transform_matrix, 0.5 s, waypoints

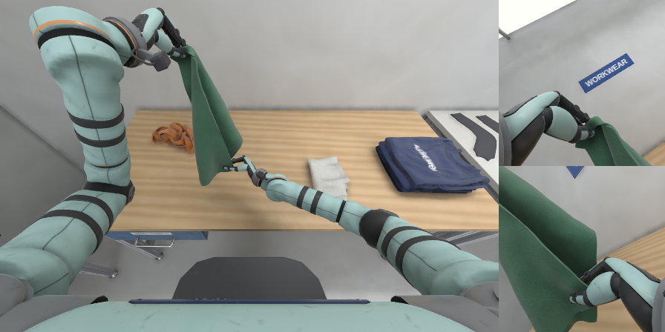R 470 83 1003, 0 100 -9, 100 0 0, 0, tips 13 29 106, 21 41 105, 1 42 107. L 506 145 1368, 61 -33 -72, -76 -2 -65, 1, tips 14 -28 106, 20 -42 105, 2 -41 106. Base. Head 0 53. Camera 72 0 1529, 60 0 -80, 0 -100 0
right matrix: 0.000 1.000 -0.001 0.470 0.090 0.001 0.996 0.083 0.996 -0.001 -0.090 1.003; gripper: 0.000; thumb: 0.013 0.029 0.106; index: 0.021 0.041 0.105; middle: 0.001 0.042 0.107
left matrix: -0.198 -0.764 0.614 0.506 -0.945 -0.018 -0.327 0.145 0.261 -0.645 -0.718 1.368; gripper: 0.001; thumb: 0.014 -0.028 0.106; index: 0.020 -0.042 0.105; middle: 0.002 -0.041 0.106
base: 0.000 0.000 0.000
head: 0.000 0.920

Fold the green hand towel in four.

right matrix: 0.000 1.000 -0.001 0.469 0.090 0.001 0.996 0.083 0.996 -0.001 -0.090 1.002; thumb: 0.014 0.050 0.099; index: 0.017 0.031 0.101; middle: 0.004 0.033 0.102
left matrix: -0.198 -0.766 0.611 0.506 -0.944 -0.019 -0.330 0.145 0.264 -0.642 -0.719 1.368; gripper: 0.000; thumb: 0.014 -0.047 0.099; index: 0.016 -0.030 0.101; middle: 0.004 -0.034 0.102
base: 0.000 -0.001 0.000
head: -0.004 0.921
